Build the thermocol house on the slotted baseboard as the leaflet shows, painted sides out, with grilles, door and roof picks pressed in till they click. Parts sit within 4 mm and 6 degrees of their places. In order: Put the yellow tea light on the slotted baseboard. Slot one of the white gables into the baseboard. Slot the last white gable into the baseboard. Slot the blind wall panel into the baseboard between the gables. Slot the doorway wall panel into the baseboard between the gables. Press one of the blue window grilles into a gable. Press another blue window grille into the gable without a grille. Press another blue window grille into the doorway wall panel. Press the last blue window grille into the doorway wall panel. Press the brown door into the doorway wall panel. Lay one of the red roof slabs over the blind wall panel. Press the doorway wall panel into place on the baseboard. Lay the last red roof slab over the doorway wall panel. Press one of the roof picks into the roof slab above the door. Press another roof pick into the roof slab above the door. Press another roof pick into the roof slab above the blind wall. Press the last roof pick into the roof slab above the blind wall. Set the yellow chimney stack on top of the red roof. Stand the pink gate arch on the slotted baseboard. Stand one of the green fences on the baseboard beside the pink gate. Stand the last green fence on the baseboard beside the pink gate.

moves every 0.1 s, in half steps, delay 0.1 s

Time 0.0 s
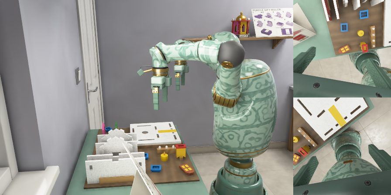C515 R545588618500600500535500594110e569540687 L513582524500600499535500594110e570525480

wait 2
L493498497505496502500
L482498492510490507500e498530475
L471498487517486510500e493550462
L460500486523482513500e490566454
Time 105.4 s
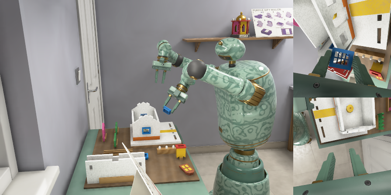C515 R515594653488599491401487489032e549567718 L527621614439571465576539447046e556554570

R475586443510506487500 L512536547465546509500
R480588452508504488500 L507538547466546511500
R484588462507504490500 L502540549468548512500e487548543
R492584479 L494540552468548512500e484560530
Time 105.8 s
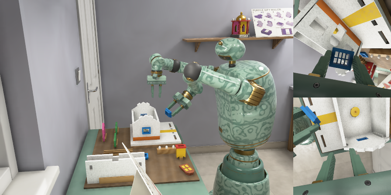C515 R511611642497600498400497492032e544573707 L528628623425559470553527419046e555559580

R496576489501500498500 L486540551469548515500
R499560497 L472536547472544514500
R500546500 L462534540477538512500
R500524500 L457520522488524508500
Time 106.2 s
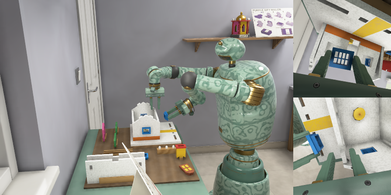C515 R509629639500600500400500493032e542584704 L523639635411545489515506401046e551575585

L460506506496510505500
L477500498
R502498501
hold
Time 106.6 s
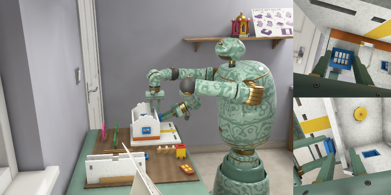C515 R509631639500600500400500493032e542584704 L516641636409542494507502400046e551577583

hold
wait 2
R501508498502500501496 L494498499498498499500
R501516498 L489500500496496498500
R501512498500500500496 L489500500496496500500
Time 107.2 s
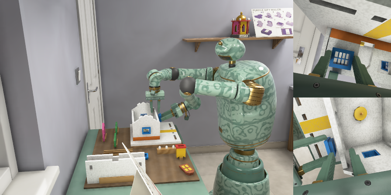C515 R509633639500600501400500493028e542585704 L515641636410543493509501400046e551577583

L489500500496498500500
R502498501500500500496 L487500499
L487500499
R502500501500500500496 L492498499
